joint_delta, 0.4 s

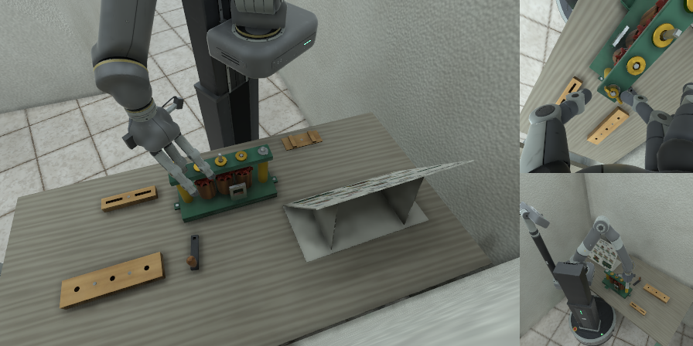R joints 58 30 -30 129 27 34 -131, 105 -402 213, 3 1 -100, 100 9 3, 51, tips 0 -38 176, 30 124 157, 0 36 178, -30 125 157. Torso joints 878. Base. Camera 565 -550 781, -38 42 -83, 74 67 0

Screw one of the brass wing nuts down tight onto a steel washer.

R488499503500497499507473t500512500i500499501m500486499r500499501 B500500500
